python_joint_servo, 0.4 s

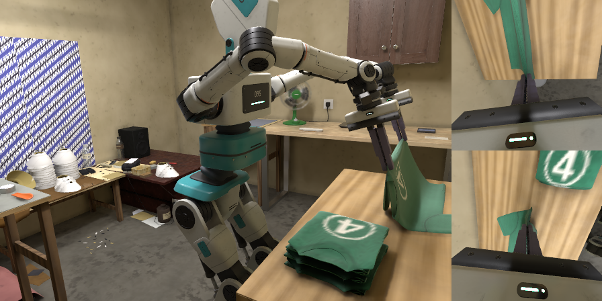R joints 120 17 -122 82 -74 64 -31, 594 -94 949, 33 -1 -94, -94 0 -33, 4. L joints 122 44 -123 87 -79 66 -52, 598 287 951, 34 0 -94, -94 1 -34, 3. Torso joints 293. Base. Camera 684 -1008 1212, -54 80 -24, 83 55 -4
right.servo_j([2.102, 0.289, -2.132, 1.427, -1.293, 1.113, -0.546])
right.gripper.move(0.004)
left.servo_j([2.121, 0.763, -2.153, 1.522, -1.385, 1.145, -0.906])
left.gripper.move(0.003)
torso.move(0.293)
base.move(0.000, 0.000, 0.000)

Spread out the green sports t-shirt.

right.servo_j([2.111, 0.290, -2.133, 1.415, -1.311, 1.092, -0.561])
left.servo_j([2.134, 0.767, -2.150, 1.530, -1.408, 1.127, -0.878])
left.gripper.move(0.004)
